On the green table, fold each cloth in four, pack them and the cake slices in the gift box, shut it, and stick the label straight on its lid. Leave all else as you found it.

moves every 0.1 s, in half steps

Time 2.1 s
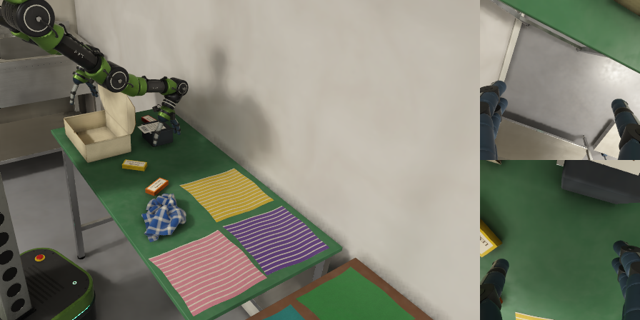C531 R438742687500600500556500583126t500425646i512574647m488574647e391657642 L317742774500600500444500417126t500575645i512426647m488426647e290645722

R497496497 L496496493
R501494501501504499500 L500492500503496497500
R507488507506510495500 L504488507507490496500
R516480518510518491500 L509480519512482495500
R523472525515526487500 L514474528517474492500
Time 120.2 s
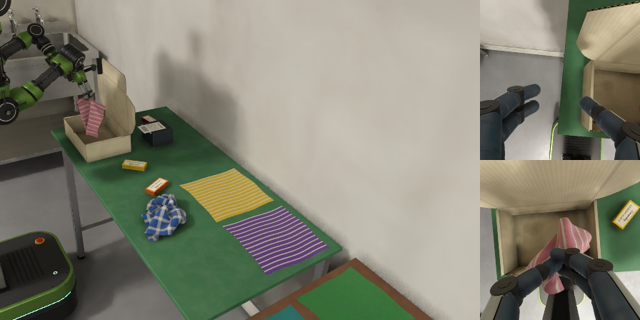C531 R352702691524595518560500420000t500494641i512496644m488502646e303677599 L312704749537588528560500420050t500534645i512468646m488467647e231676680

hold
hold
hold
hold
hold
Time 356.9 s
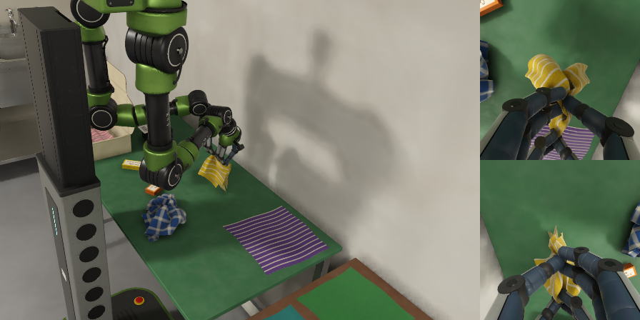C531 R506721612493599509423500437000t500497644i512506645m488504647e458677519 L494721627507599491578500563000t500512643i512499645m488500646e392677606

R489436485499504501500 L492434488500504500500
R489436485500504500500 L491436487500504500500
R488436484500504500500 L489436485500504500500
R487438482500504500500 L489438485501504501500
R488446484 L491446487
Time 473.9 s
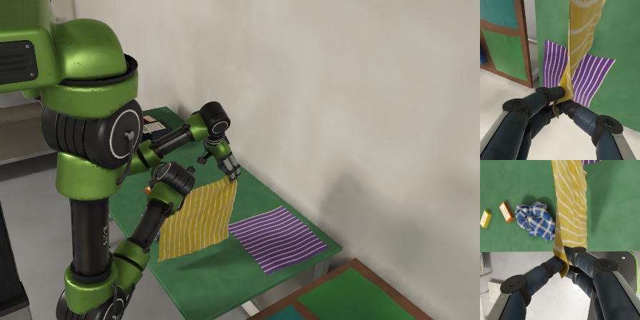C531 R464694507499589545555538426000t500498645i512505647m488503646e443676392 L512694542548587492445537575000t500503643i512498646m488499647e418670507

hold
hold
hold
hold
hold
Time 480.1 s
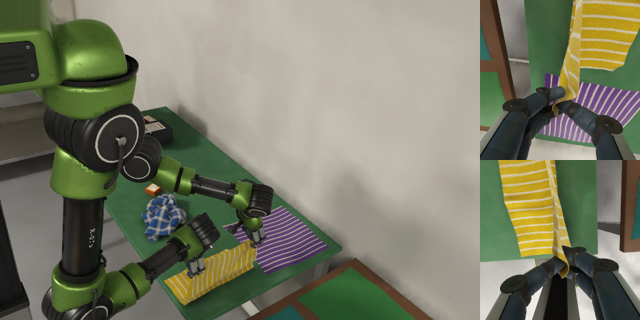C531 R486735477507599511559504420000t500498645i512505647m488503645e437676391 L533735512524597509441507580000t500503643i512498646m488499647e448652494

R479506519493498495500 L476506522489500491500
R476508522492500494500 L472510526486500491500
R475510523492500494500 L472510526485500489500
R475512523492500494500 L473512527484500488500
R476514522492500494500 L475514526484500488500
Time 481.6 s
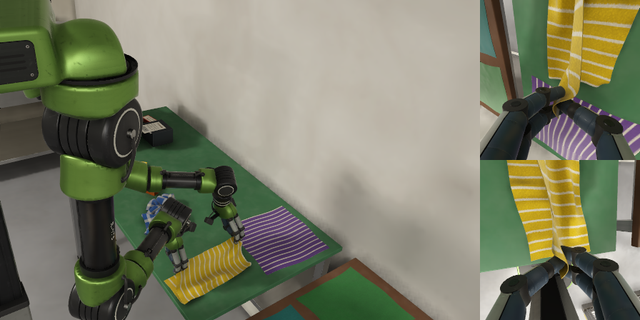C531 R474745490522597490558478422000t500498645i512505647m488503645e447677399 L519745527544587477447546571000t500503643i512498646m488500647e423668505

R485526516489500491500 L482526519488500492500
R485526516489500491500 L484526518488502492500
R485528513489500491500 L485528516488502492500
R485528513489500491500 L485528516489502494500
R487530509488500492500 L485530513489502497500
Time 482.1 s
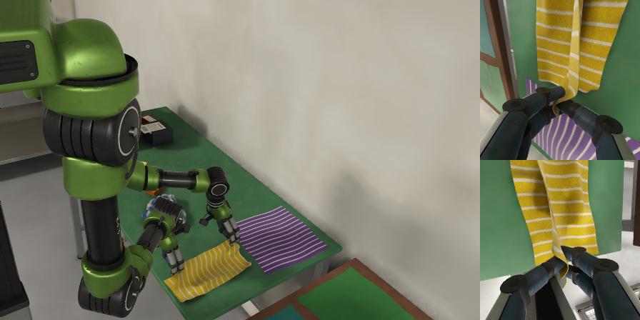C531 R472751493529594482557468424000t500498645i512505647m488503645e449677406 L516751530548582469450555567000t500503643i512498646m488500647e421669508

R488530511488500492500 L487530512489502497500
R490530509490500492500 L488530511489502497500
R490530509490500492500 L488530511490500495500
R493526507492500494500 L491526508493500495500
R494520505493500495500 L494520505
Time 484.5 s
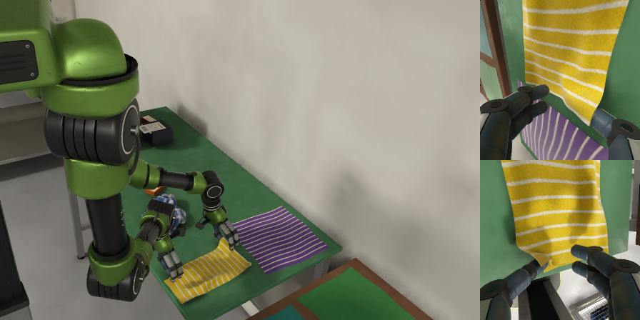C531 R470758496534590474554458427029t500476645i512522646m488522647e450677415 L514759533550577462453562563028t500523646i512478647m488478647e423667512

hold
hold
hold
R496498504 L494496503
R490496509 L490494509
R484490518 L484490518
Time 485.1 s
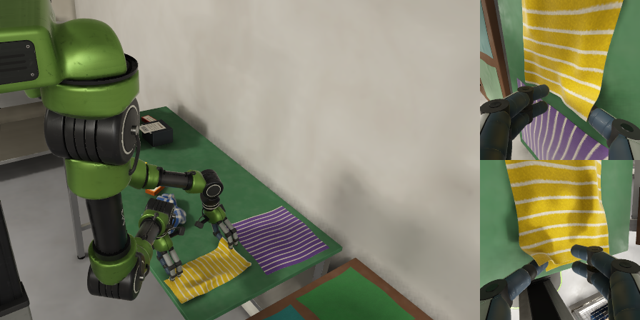C531 R469758497534590474554458427029t500476645i512522646m488522647e450677415 L513758534550578462453562563028t500523646i512478647m488478647e422668512

R481486523 L481484523
R479478525 L479478525
R481472523 L481472523
R485472516 L485472516
R490476509 L490476509
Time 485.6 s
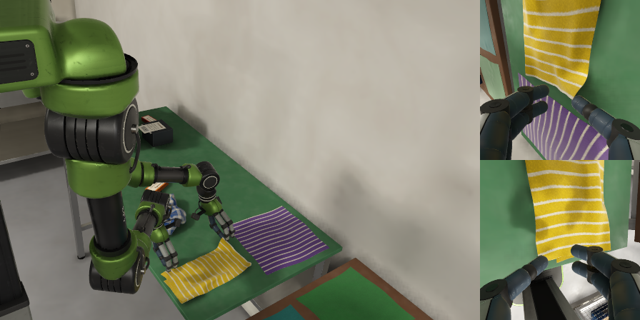C531 R465753501534590474554458427029t500476645i512522646m488522647e450677419 L510753539550577462453562563028t500523646i512478647m488478647e418669512

hold
R497492503 L497492500
hold
hold
hold
R500486497t500492500i500509500m500509500 L491484508t500508500i500492500m500492500
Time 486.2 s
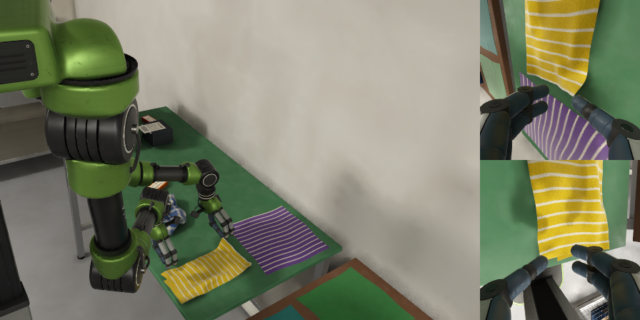C531 R465752502534590474554458427029t500476645i512522646m488522647e450676419 L509752540550578462453562563028t500523646i512478647m488478647e417670512

R500470497t500490500i500510500m500510500 L484468520t500510500i500490500m500490500
R503448497 L471446537
R506432497500498497500t500496500 L464432544500502500500
R517436492502486493500 L466440537501506499500
R529450487503474489500 L476458522504510499500
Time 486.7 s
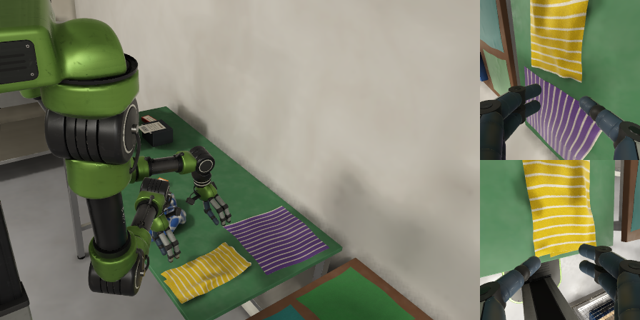C531 R466742502536590475556458428048t500467645i512532647m488532647e450677417 L504742547550577462454562564048t500533646i512469647m488468647e412672512

R549464480505462485500 L484476506504514499500
R565472476506458483500 L487484498506516497500
R574476471508456482500 L487486495506518497500
R572478472507456480500 L486486494506518497500
R562478473505456479500 L483484499506516497500
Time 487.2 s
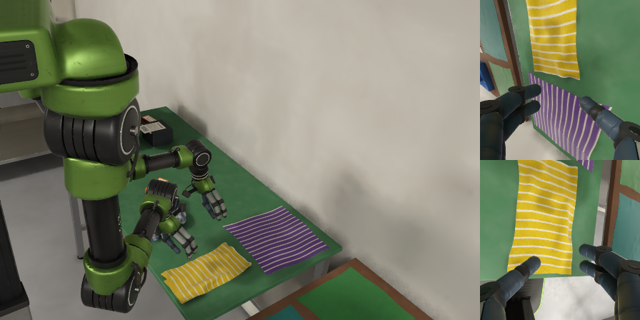C531 R478736498550586490568454443048t500467645i512532647m488532647e449677407 L501738548547578459461560570048t500533646i512468647m488468647e409672511

R555478477505456479500 L480482502506516497500
R549480477505456479500 L477482505506516497500
R548480475505456479500 L476480506506518497500
R548480475505458479500 L474480507506518497500
R549480477505458479500 L474478507506516497500
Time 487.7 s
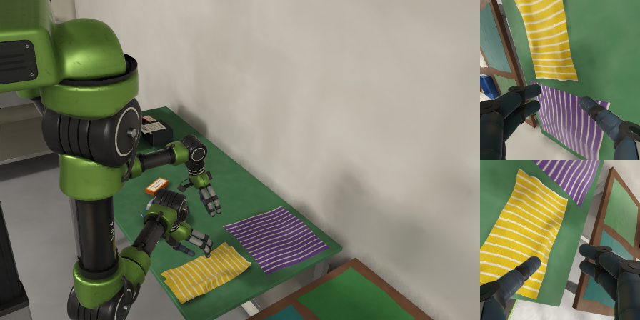C531 R491731493562577514576445467048t500467645i512532647m488532647e446677396 L496734549543579457473557577048t500533646i512468647m488468647e406673510

R548484478504458478500 L476480503506516497500
R546486479504456478500 L477480502507516499500
R545488481501456477500 L479480500507516499500
R543490482501456477500 L480482499507516499500
R545492484501458477500 L482484498504516499500
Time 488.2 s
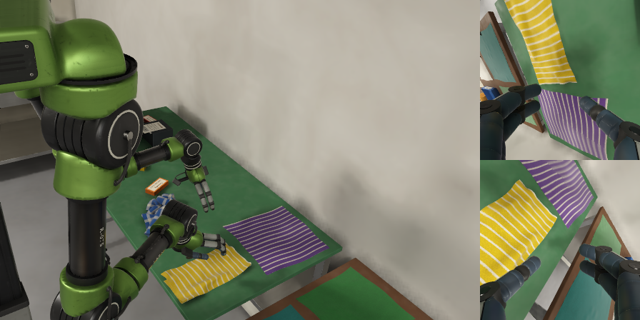C531 R501728490565566537574433490048t500467645i512532647m488532647e441676390 L492730549539581456483553583048t500533646i512468647m488468647e403674509

R543494482501458477500 L485484498504518499500
R543494485501458477500 L485484498507518499500
R540494485501458477500 L485484498507516499500
R539496486501458477500 L485486495507516499500
R536494486501458477500 L486488494506516497500
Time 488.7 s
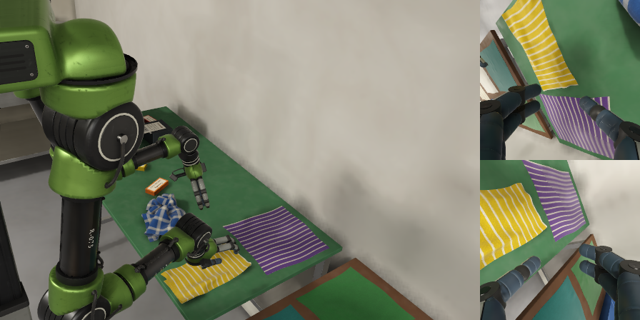C531 R511727487560556557562422511048t500467645i512532647m488532647e436675389 L489727549534583455494550587048t500533646i512468647m488468647e401675508

R533494486500458476500 L488488492506516497500
R533492486498458474500 L486490491507516499500
R530492486498458474500 L488490490507516499500
R530492486498458474500 L488490490507516499500
R529492487497458476500 L489492491507516499500
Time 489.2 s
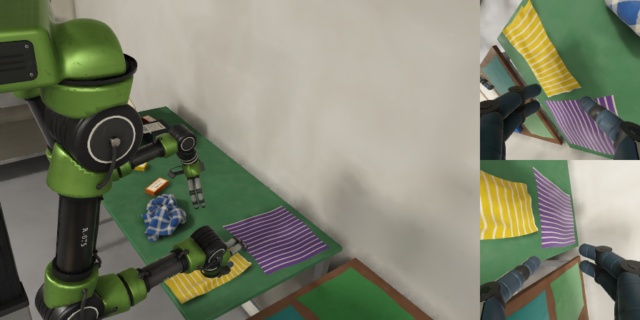C531 R518726485548547574541413527048t500467645i512532647m488532647e433675392 L486725547529584455505545589048t500533646i512468647m488468647e399676506

R527492488495458474500 L489492491507516499500
R523492490497460476500 L488492490507516499500
R517494489497460476500 L489492491507516499500
R512494492495460474500 L489492491507516499500
R506494495495458474500 L489494491507516499500
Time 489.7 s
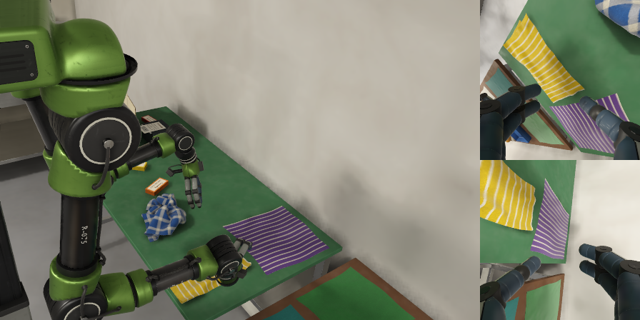C531 R522724483532541585515409538048t500467645i512532647m488532647e434676397 L484724546525587457516541590048t500533646i512468647m488468647e397676504

R503494497495460474500 L491494490509516498500
R501494499493460474500 L492494488509516498500
R501494499493460474500 L494494487507516499500
R501494499493460474500 L495494486507516499500
R501496499493460474500 L496494487507516499500
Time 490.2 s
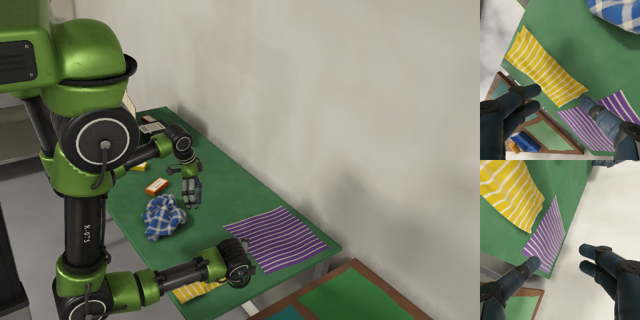C531 R523723483513541590485411542048t500467645i512532647m488532647e437677399 L482723543521589459527535590048t500533646i512468647m488468647e395676502

R501496499493460474500 L495496486507516499500
R501496499493460474500 L496496487507514499500
R501496499493460474500 L496498484509514498500
R500496500491462473500 L498498486510514499500
R499496501490462474500 L499498484510516499500
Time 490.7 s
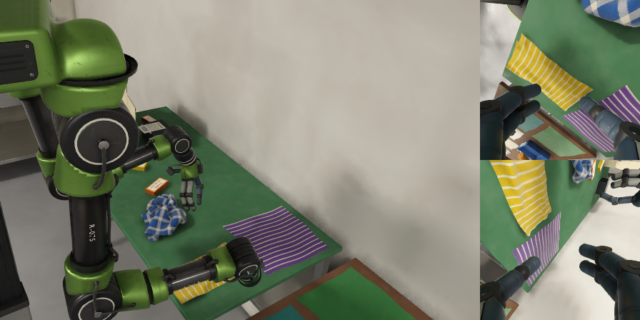C531 R523723483494545589457419539048t500467645i512532647m488532647e441677402 L482723541517591462537530588048t500533646i512468647m488468647e393677501

R497498503488462473500 L501498486508516500500
R497498506488462473500 L501498483507516499500
R495498507488462473500 L501498483507514499500
R495498507490462474500 L501498483509514498500
R495498507490462474500 L501500483510514499500
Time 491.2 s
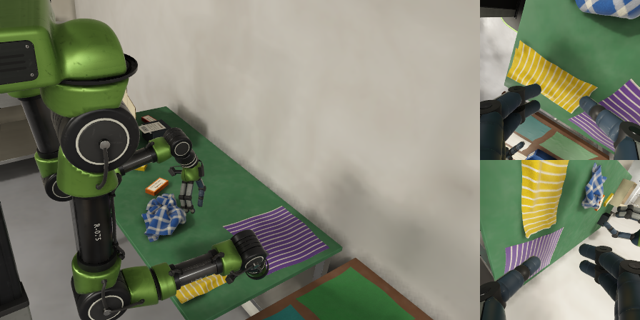C531 R522723484480555581432432529048t500467645i512532647m488532647e445677404 L483722538513593466546524585048t500533646i512468647m488468647e392677499

R495496507488462473500 L502500482510514499500
R494496508488462473500 L502500482508514500500
R491496508486462472500 L504498480508514500500
R488498508486462472500 L504498480510516499500
R485498508484462474500 L504498480509514498500
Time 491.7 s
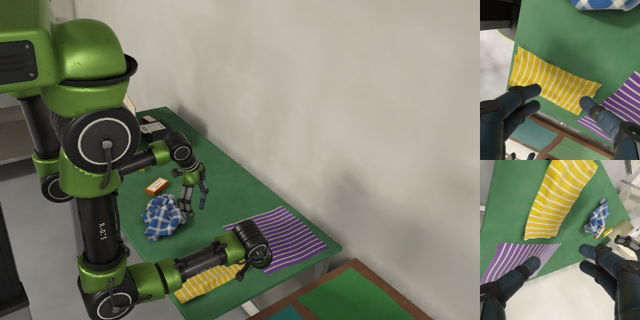C531 R521723486471567568414450513048t500467645i512532647m488532647e448677405 L483723534510595472555518581048t500533646i512468647m488468647e391677498

R484498509484464474500 L502500479509514498500
R481498509486464472500 L502500479507514499500
R481498509486464472500 L502502479508514500500
R481498509486464472500 L504502478510514499500
R481500512483464472500 L505502479510514499500
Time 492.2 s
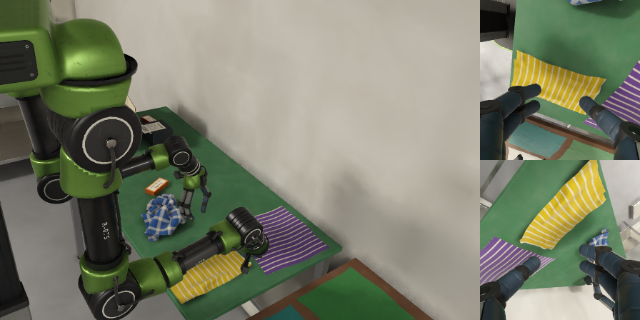C531 R517723488469580552405468493048t500467645i512532647m488532647e448677405 L484723530508597477564513576048t500533646i512468647m488468647e389677497

R480500513483464472500 L505500479510514499500
R477500513481464474500 L505500482510514499500
R475500514481464474500 L505502482510514499500
R475500514481466474500 L505502482510514499500
R475500514483466472500 L505502482510514499500
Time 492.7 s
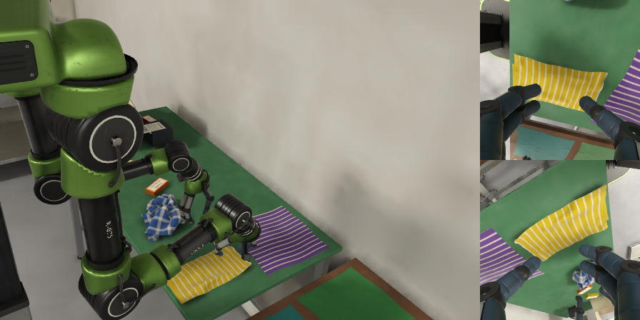C531 R513723490475591533406485470048t500467645i512532647m488532647e449677406 L486724526506598484571507570048t500533646i512468647m488468647e388677496

R475500514481466474500 L505500479510514499500
R477500513480464472500 L505500479510514499500
R478498515480466472500 L505500476510514499500
R478498515480466475500 L505500479510512499500
R481498512483472478500 L504498480508510500500
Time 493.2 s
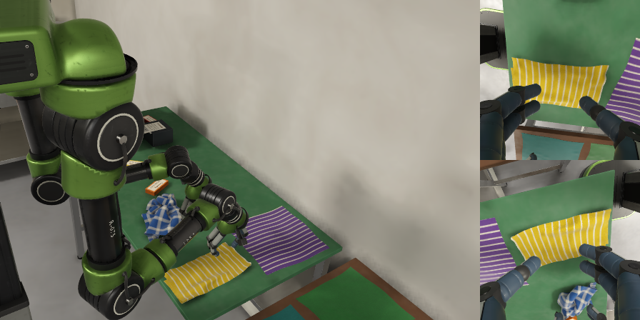C531 R509724493489598514414497449048t500467645i512532647m488532647e449677407 L487724522505599491578502562048t500533646i512468647m488468647e387677496

R484498509487478482500 L502498485506508500500
L502498490503506500500
R496498501496494496500
hold
hold
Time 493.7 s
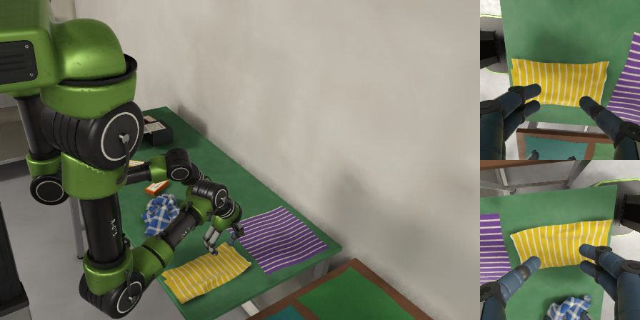C531 R507724494495600507420500440048t500467645i512532647m488532647e450677407 L488724520505600493581500559048t500533646i512468647m488468647e387677496

hold
R496510501 L499510496
R496520504 L503520492
R494536505503498500500 L506536486499498499500
R494548508 L511548482
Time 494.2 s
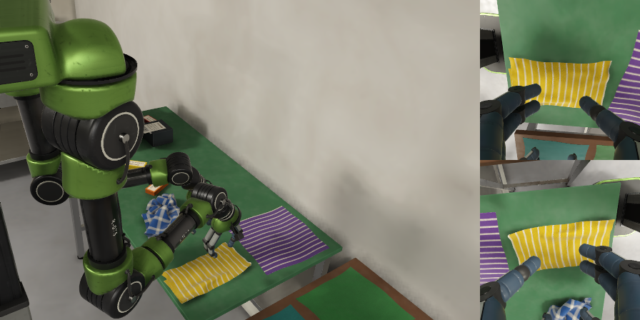C531 R507727495495600507420500440048t500467645i512532647m488532647e450677407 L489727519505600493580500559048t500533646i512468647m488468647e387677496

R494558508503498503500 L511556479497498497500
R492560510 L511560479
R492560510503500503500 L511562482497498497500
R492562510 L508562485
R491562508503498500500 L506562486
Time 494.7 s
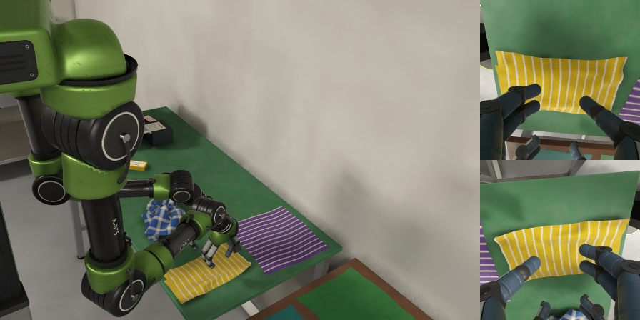C531 R506740497493599508420500440048t500467645i512532647m488532647e450677408 L491740516506599491580500561048t500533646i512468647m488468647e389677496

R493564507 L506562489
R493564507 L505562490501498499500
R494564505 L503564492
R494564505 L502564493
R494562503 L500562497499498499500
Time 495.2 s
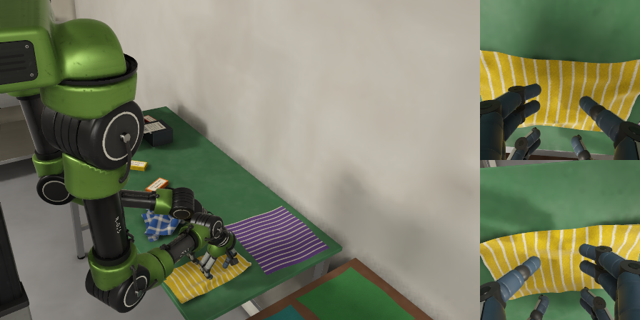C531 R505755499493599509421500439048t500467645i512532647m488532647e452677411 L493755514507599491579500561048t500533646i512468647m488468647e392677496

R497552500500498500500 L499552499
R499540499 L499540499
R499524499 L497524497
hold
hold
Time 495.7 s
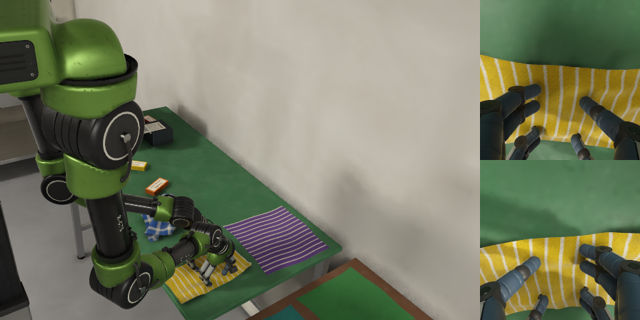C531 R504762499493599508422500438048t500467645i512532647m488532647e453677413 L493762514507599491579500562048t500533646i512468647m488468647e394677496

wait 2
R499500499 L500502500
R499502499 L500504500
R497504500 L500506500
L499506499
L499506499
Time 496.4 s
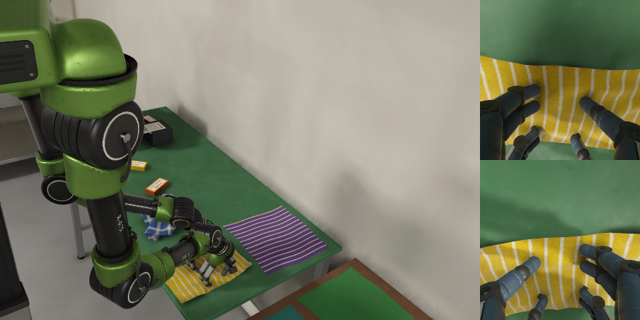C531 R504762499493599509422500438048t500467645i512532646m488532647e453677413 L493762514507599491579500562048t500533646i512468646m488468647e395677496

R499502499
hold
R500502500
hold
Li500500501
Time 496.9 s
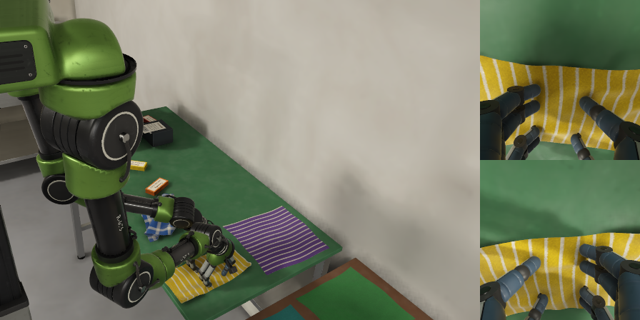C531 R504762499493599508422500438048t500467645i512532646m488532647e453677413 L493762514507599491579500562048t500533646i512468646m488468647e395677496

R499502499
Ri500500501
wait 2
Rt500505500i500495500m500495500 Lt500495500i500504501m500505500
R499504499
Rt500505500m500495500 L497504500501500499500t500495500m500505500
Rt500505500i500495500m500495500 Lt500494500i500505500m500505500
Rt500505500m500495500 L497504500t500494500i500505500m500505500
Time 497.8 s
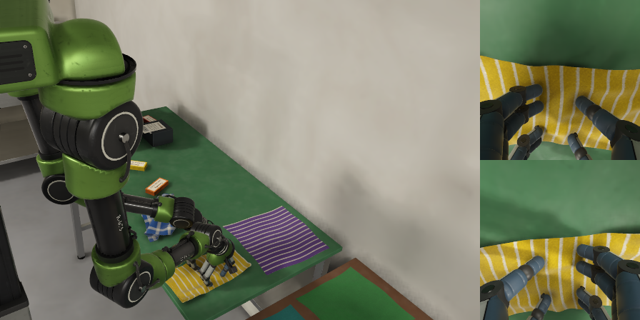C531 R504762499493599508422500438038t500473645i512528646m488526647e453677414 L493762514507599491579500562039t500527646i512470646m488473647e395677496

Rt500505500i500496500m500495500 Lt500494500m500505500
Rt500505500i500496500m500495500 Lt500494500i500504501m500505500
Rt500505500i500496501m500495500 Lt500494500i500504501m500505500
Rt500505500i500496501m500495500 Lt500494500i500504501m500505500
Rt500505500i500496501m500495500 Lt500494500i500504501m500505500
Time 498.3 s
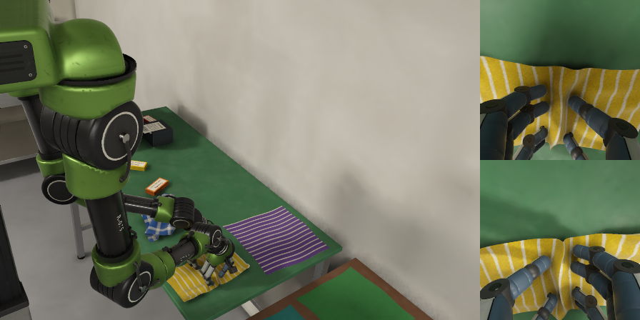C531 R504762499493599509422500438026t500479645i512524646m488520647e453677414 L493762514507599491579500562024t500519646i512475646m488480647e395677496

Rt500505500i500496500m500495500 Lt500494500i500504501m500506500
Rt500505500i500496500m500495500 L499506499t500494500i500504500m500506500
R499504499t500505500i500496500m500495500 Lt500494500i500505500m500506500
Rt500505500i500496501m500495500 L499504499t500494500m500506500
Rt500505500i500496501m500495500 Lt500494500i500503501m500506500
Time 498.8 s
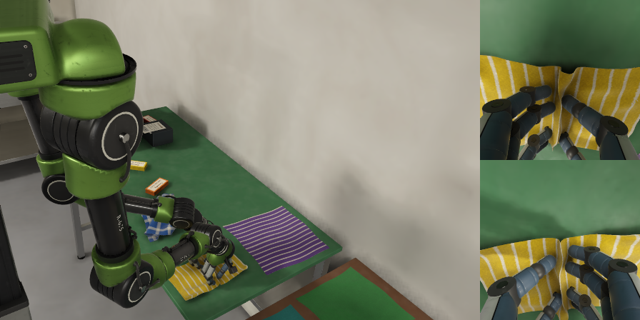C531 R504763499493599509422500438012t500487645i512519646m488513647e453677414 L493763514507599491579500562009t500510646i512481646m488488647e395677496

Rt500505500i500496501m500495500 Lt500494500i500503501m500506500
Rt500505500i500496500m500495500 Lt500494500i500503501m500506500
Rt500505500i500496500m500494500 Lt500494499i500504500m500507499
Rt500505500i500496501m500494500 L497506500t500498498i500505500m500509498
Rt500501499i500496500m500493499 Lt500498498i500505500m500505498
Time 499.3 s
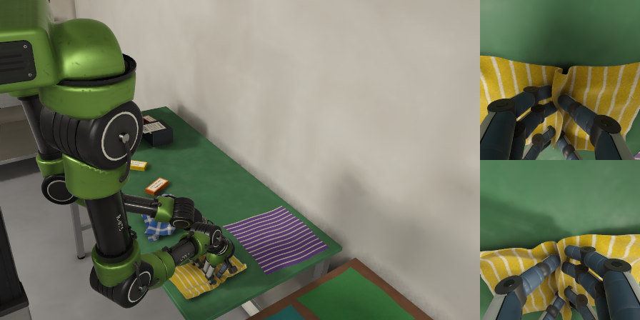C531 R504762499493599509422500438002t500492646i512514646m488508648e453677414 L493762514507599491579500562001t500506647i512485647m488491649e395677496

R497506497t500501499i500495500m500492499 L496506498i500505500m500504498
Ri500494500m500496498 Lt500497499i500505500
Rm500498498 Lt500492496i500503498m500509496
R499504499i500494500 Lt500481490i500511495m500517492
Rt500508497i500496498m500491497 Lt500472482i500519491m500525487
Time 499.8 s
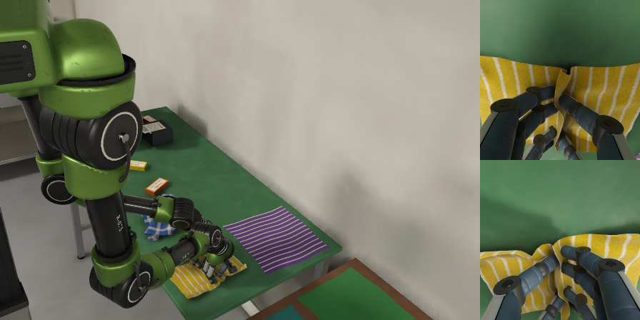C531 R504762499493599509422500438000t500490646i512509647m488506648e453677414 L493762513507599491579500562000t500507646i512488646m488493648e395677496

Rt500518490i500488494m500482492 Lt500471481i500520491m500526486
Rt500527483i500481489m500475487 Li500520491m500526486
Rt500529481i500480489m500474485
Rt500527482
R499504496t500527483
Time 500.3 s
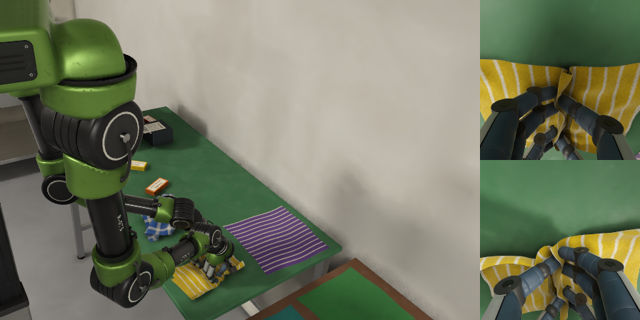C531 R504763499493599509422500438000t500493645i512506645m488505647e453677414 L493763513508599491579499562000t500506645i512489645m488493647e395677496

Ri500482491 L496506498
hold
R500506494
hold
hold
hold
hold
hold
R499504496
hold
R499506496
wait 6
R499496496 L496498498
R499484496500502500500 L496486498
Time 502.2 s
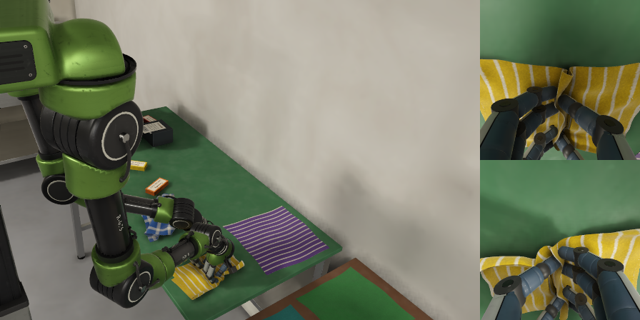C531 R504762499493599509422500438000t500493645i512506645m488505647e453677414 L493762513507599491579500562000t500506645i512489645m488493647e395677496

R499468496 L496470498499500501500
R499454496 L496454498
R499444496 L494446500
R497442497 L494444500
R497442497 L496444501
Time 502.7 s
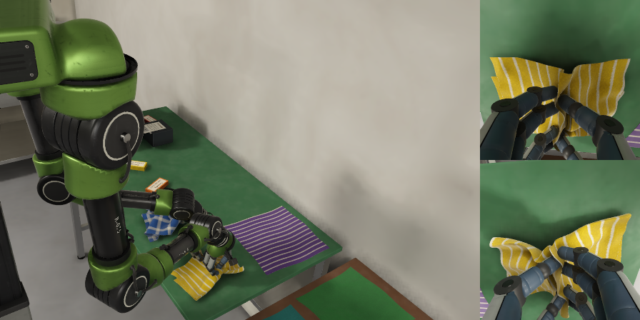C531 R504753499493599510421500439000t500493644i512506645m488505647e452677411 L493753513507599491579500562000t500506645i512489645m488493647e392677496

R497442497 L497442500
R499442496 L497442500501502501500
R499442496 L497442500
R497442497499502499500 L494442500
R496442496 L493442498
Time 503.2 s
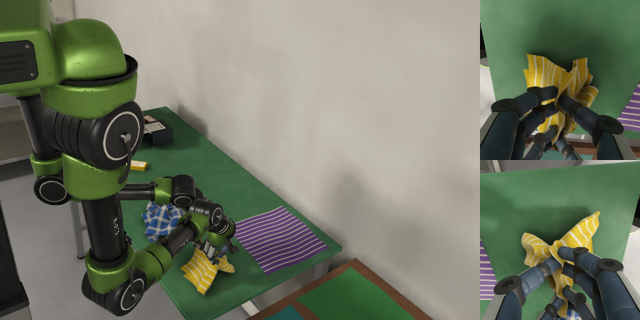C531 R504741499493599509421500439000t500493644i512506645m488505647e450677408 L493741513507599491579500561000t500506645i512489645m488493647e390677496

R493442495 L492444497
R492442494499502501500 L490444498
R490442495 L489444497500502500500
R489442494500502500500 L487444498
R488444492500502500500 L486444497
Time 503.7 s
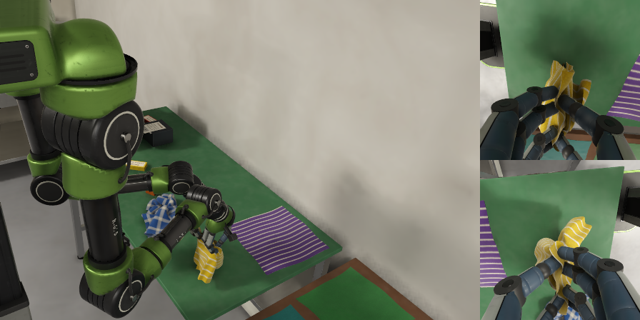C531 R502729498493599509420500440000t500493644i512506645m488505647e450677407 L491729513507599491580500560000t500506645i512489645m488493647e388677495

R486444494 L485444495499502501500
R485444492 L485444495
R485444492 L485444495
R485444492500502500500 L485444495
R485444492 L483444494
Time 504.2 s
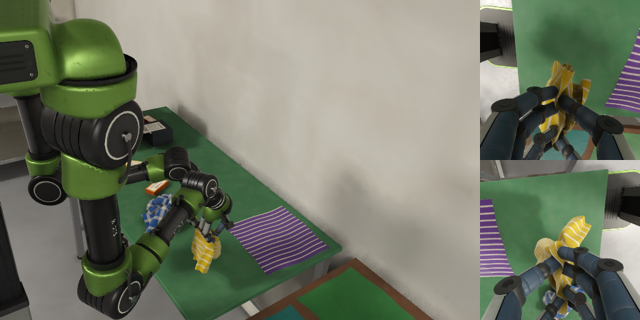C531 R499717497493599510419500441000t500493644i512506645m488505647e449677406 L489717512507599490580500560000t500506645i512489645m488493647e387677495

R485444492 L482444495501502501500
R483444491 L482444495
R482444492 L482446495
R482446492 L480448493
R485454492 L483454494
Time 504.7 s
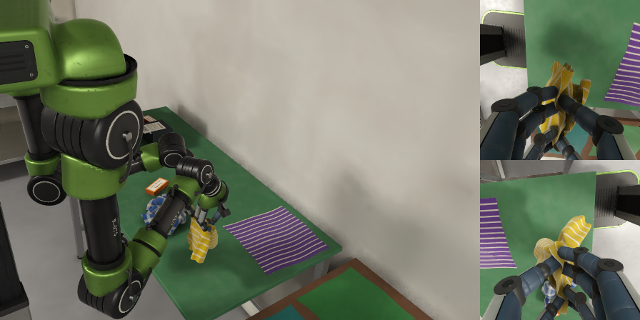C531 R496707496493599510419500441000t500493644i512506645m488505647e449677406 L486707511506599491581500559000t500506645i512489645m488493647e386677495

R488464492 L487464495
R492478494 L492478497
R496488496499502499500
hold
hold
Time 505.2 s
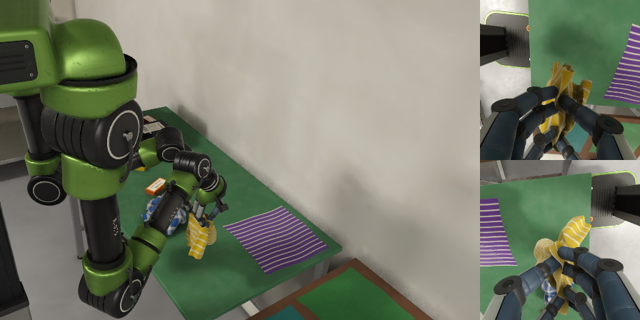C531 R494702496494599509419500442000t500493644i512506645m488505647e449677407 L484702510506599491581501559000t500506645i512489645m488493647e386677495

hold
hold
hold
R499500499500500500500
hold
hold
hold
hold
R500498497
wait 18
B500501500
B500504500
B499509500
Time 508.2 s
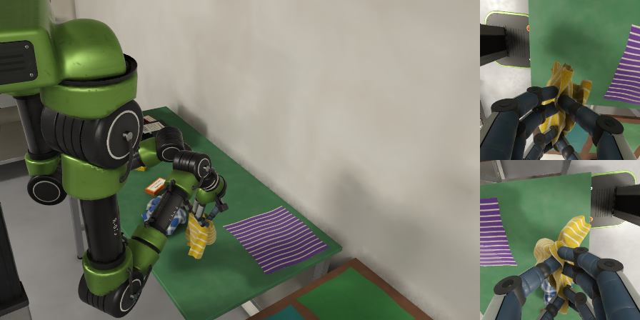C531 R494702496493599509419500442000t500493644i512506645m488505647e449677407 L484702510506599491581501559000t500506645i512489645m488493647e386677496

B499514500
B498519500
B498524500
B498528500
B498531500
